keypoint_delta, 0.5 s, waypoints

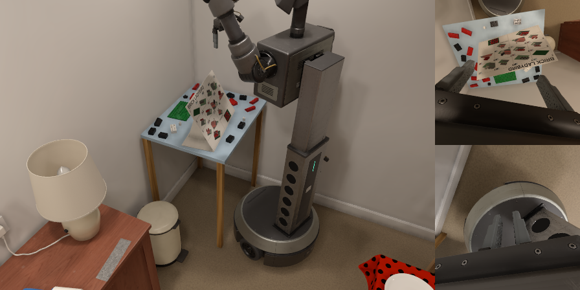R 609 1591 1609, 11 99 -12, 30 -14 -94, 20. L 35 701 1654, 0 100 0, -73 0 -69, 110. Base. Camera 2042, 0 63 77, 100 0 0

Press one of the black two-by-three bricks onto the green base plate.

R500500500 L514562506550500467450500532 B500500500
